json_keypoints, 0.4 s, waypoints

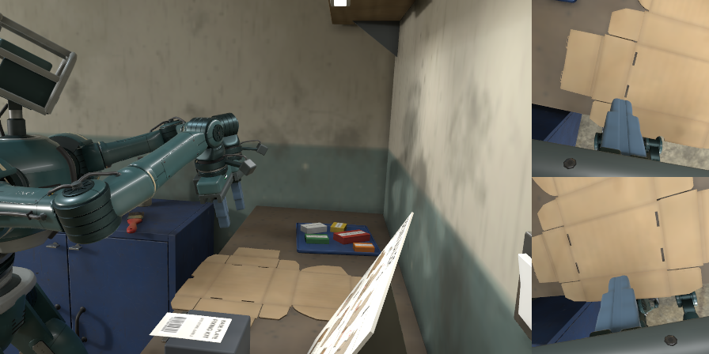R 520 -76 1067, 17 22 -96, -13 -96 -25, 0. L 543 106 1060, 22 -3 -98, -14 -99 0, 0. Base. Camera 617 -1068 1352, -1 98 -18, 100 1 3
{"right": {"points": [498.6, -102.7, 1181.9, 520.9, -66.5, 1069.2, 518.2, -85.7, 1064.3]}, "left": {"points": [516.6, 109.0, 1176.9, 541.3, 95.8, 1059.8, 544.1, 115.6, 1059.8]}, "base": [0.0, 0.0, 0.000]}

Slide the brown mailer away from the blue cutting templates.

{"right": {"points": [523.3, -113.8, 1096.0, 545.6, -77.9, 983.2, 542.7, -97.3, 978.3]}, "left": {"points": [568.2, 94.8, 1095.7, 592.7, 81.6, 978.6, 595.4, 101.4, 978.6]}, "base": [-0.2, 0.0, 0.000]}
